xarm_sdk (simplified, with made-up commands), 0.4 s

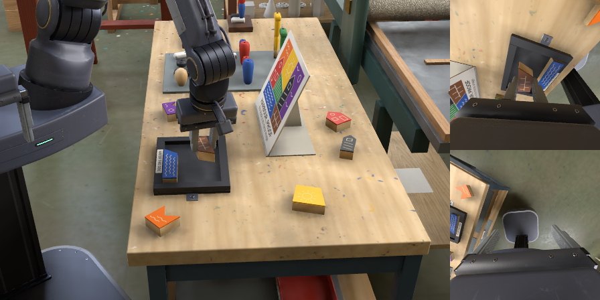R 368 -85 228, 0 0 -100, 0 -100 0, 110. L 386 315 85, -30 11 -95, -35 -94 0, 28. Base. Camera 1234 -276 743, -67 51 -55, 61 79 0
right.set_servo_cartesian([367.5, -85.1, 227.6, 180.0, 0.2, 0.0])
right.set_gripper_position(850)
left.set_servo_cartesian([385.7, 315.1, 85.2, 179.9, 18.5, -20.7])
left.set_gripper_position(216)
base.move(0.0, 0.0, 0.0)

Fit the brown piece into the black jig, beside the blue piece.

right.set_servo_cartesian([367.3, -85.3, 227.8, 180.0, 0.1, 0.0])
left.set_servo_cartesian([288.3, 309.9, 87.3, 180.0, 19.1, -34.2])
left.set_gripper_position(139)
base.move(0.1, 0.1, 0.0)
